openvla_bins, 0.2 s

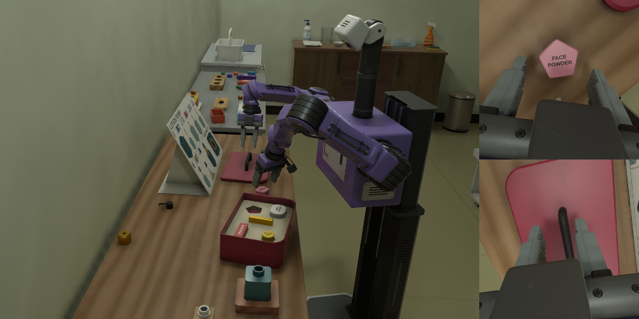R 36 -60 1910, -7 99 13, -99 -9 14, 36. L 90 77 1739, -21 74 63, 83 -21 52, 71. Base. Camera 1617, 3 -92 -40

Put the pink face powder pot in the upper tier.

129 136 151 126 126 129 98 128 128 128 128 128 128 193 128 128 128
